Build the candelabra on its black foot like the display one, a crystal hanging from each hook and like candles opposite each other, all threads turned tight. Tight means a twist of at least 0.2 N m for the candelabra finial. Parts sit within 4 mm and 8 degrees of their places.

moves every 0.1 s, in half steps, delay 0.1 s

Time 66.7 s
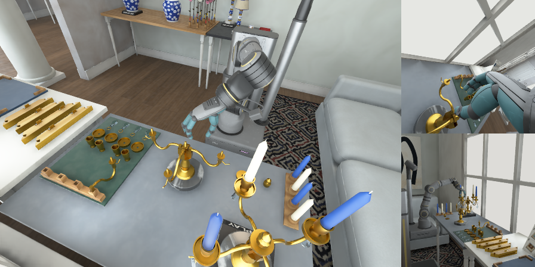C544 R503590342491600501403491478037t513514604i520564605m505564605e545568425

R399474472498450500500
R394480479498450500500e450514485
R387490484500448500500
R382500493500448498500
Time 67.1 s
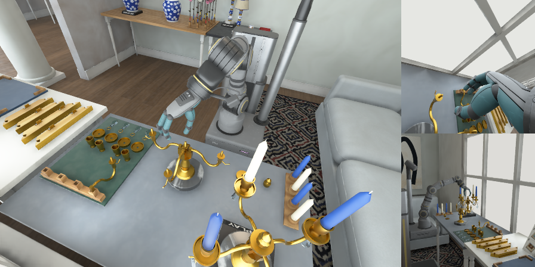C544 R488585338492600498412492453037t513514604i520564605m505564605e540569423

R374514504500448498500
R371526514498448498500
R369542526498450500500
R370556536498450500500
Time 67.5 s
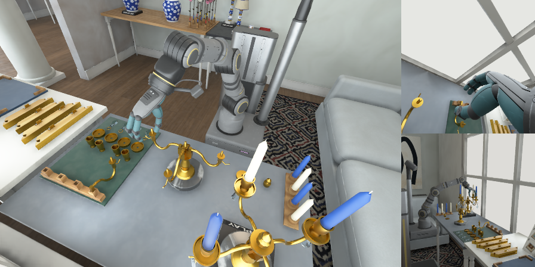C544 R469587338494600496429493430037t513514604i520564605m505564605e529573421

R374570547500454500500
R379582554500458498500
R387592557500464498500
R395600558500468500500
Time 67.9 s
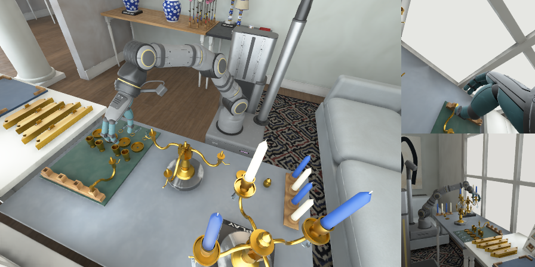C544 R449597345496600495448494415037t513514604i520564605m505564605e516579422

R405610555500474500500
R416618553500478500500
R431626545500484500500
R444630537500488500500
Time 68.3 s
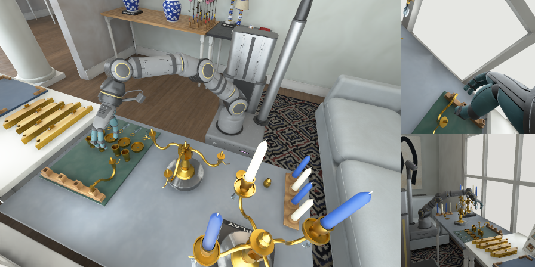C544 R434614353498600494461494408037t513514604i520564605m505564605e505587426

R460624525500492500500
R476610515e475524521
R487576506e484516516
hold
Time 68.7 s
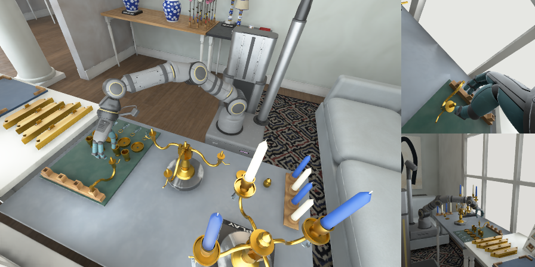C544 R427633357498600494465494407037t513514604i520564605m505564605e500592429

R500516500
hold
hold
hold
hold
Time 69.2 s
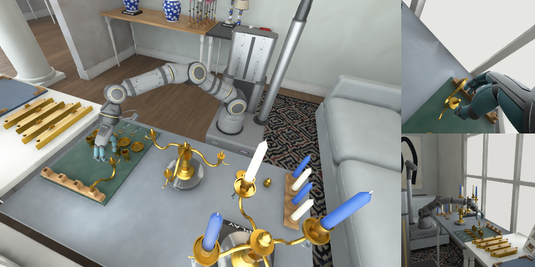C544 R427636358498600494465494407037t513514604i520564605m505564605e498593431

hold
R502502498
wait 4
R502526500
R502548500502498500500
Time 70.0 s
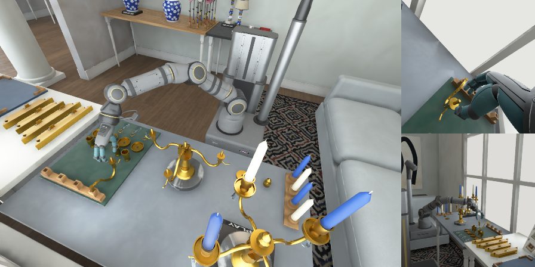C544 R427636357498600494465494407037t513514604i520564605m505564605e499593431

R502564500
R500566498
R501558496
R500548498
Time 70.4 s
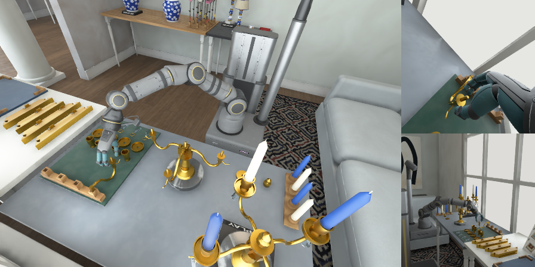C544 R427643358498600495466494406037t513514604i520564605m505564605e498594431

R500532498
hold
hold
hold
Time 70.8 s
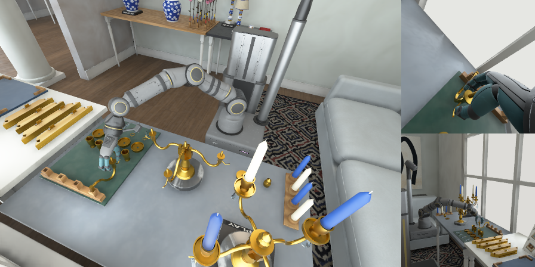C544 R427649357498600495466494406037t513514604i520564605m505564605e497595432

hold
Rt500505500i500496500m500495500
hold
R498504498500502500500t500505500i500496500m500495500
Rt500504500i500496500m500495500
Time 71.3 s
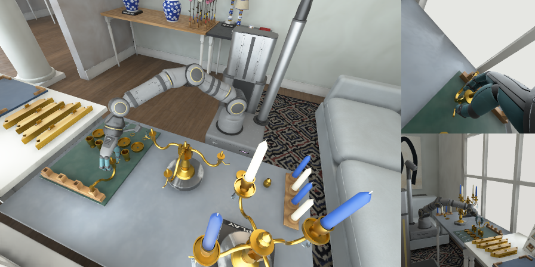C544 R427649357498600495466494406030t513518604i520561605m505560605e497595432

Rt500504500i500496500m500495500
R500502500t500504500i500496500m500495500
Rt500504500i500496500m500495500
Rt500504500i500496500m500495500
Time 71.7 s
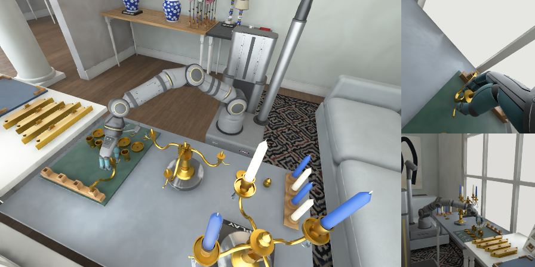C544 R427649357498600495465494407020t513522605i520556605m505554605e497596431

Rt500504500i500496500m500495500
Rt500505500i500496500m500495500
Rt500505500i500496500m500495500
Rt500500499i500496500m500500499
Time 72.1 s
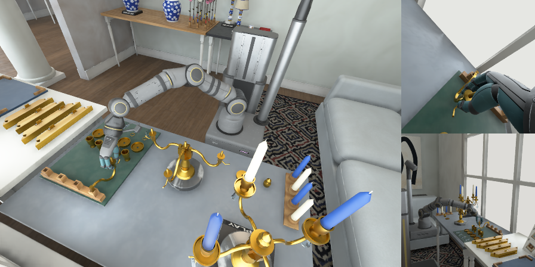C544 R427649357498600495465494407013t513526605i520552605m505550606e497595431

Rt499499499i500496500m500500499
Rt500506498i500499499m500496498
Rt501512497i499498499m500493498
Rt501514497i499497499m499493498
Ri499496499
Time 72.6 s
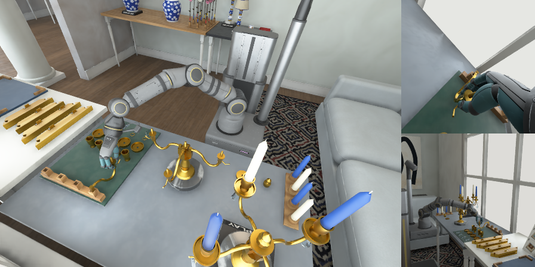C544 R427649357498600495465494407010t513527604i520550605m506549605e497595431

Rm499493497
Ri499495498
Rt501514496i499494498m500493497
Rt501515495
Rt501513496i499495498
Rt499506500
Rt498504500
Rt497504500m500494497
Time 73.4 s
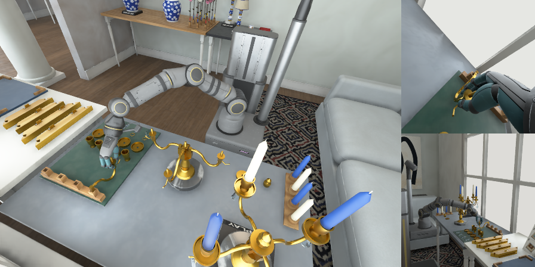C544 R427649357498600495465494407009t513527605i520550605m505548606e497595432

Rt498509498
Rt499512497
Rt500513497
hold
hold
R502502498500500500500
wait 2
